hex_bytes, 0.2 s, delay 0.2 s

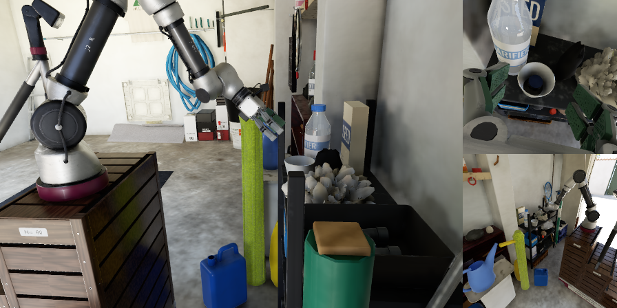R 139 254 993, 71 69 -15, -21 -1 -98, 93. Camera 1208, -1 31 95, 100 5 0

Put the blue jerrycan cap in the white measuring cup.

80D7FB7977FA8437F5000
